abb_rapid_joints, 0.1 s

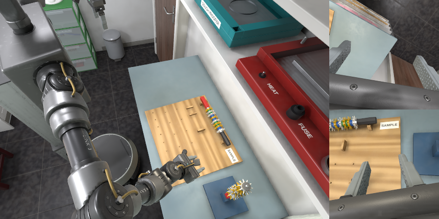R joints 53 97 -106 110 13 -14 -93, 410 -607 200, 76 -3 -64, -4 -100 0, 50. L joints 150 28 -119 137 -53 37 -162, 349 190 493, 0 0 -100, 0 100 0, 110. Torso joints 930. Base. Camera 144 -731 1017, 30 46 -83, 84 -54 1
T_ROB_R: MoveAbsJ [52.7,96.9,-106.0,109.7,13.5,-14.0,-93.3], vmax, fine, tool0;
T_ROB_R: g_MoveTo 49.9;
T_ROB_L: MoveAbsJ [149.7,28.0,-118.9,137.0,-53.0,37.0,-162.1], vmax, fine, tool0;
T_ROB_L: g_MoveTo 110.0;
Set_torso [929.6];
Set_base [0.0,0.0,0.0];

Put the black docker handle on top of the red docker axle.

T_ROB_R: MoveAbsJ [48.3,91.0,-111.0,110.4,24.0,-18.3,-97.4], vmax, fine, tool0;
T_ROB_L: MoveAbsJ [149.7,28.0,-118.8,137.1,-52.9,37.0,-162.0], vmax, fine, tool0;
